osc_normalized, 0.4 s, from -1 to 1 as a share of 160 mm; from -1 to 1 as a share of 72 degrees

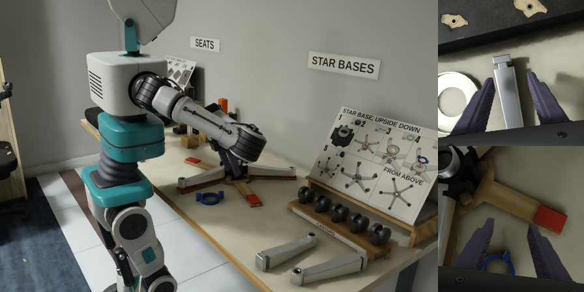R 376 -172 113, 38 2 -93, 4 -100 0, 52. L 349 680 78, 2 37 -93, 100 -3 1, 52. Base. Camera -334 -1238 692, 49 80 -35, 86 -51 1

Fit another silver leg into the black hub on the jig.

[-0.091, -0.657, 0.003, 0.000, 0.000, 0.000, 0.18, 0.000, 0.000, 0.000, 0.000, 0.000, 0.000, 0.19, 0.000, 0.000, 0.000]
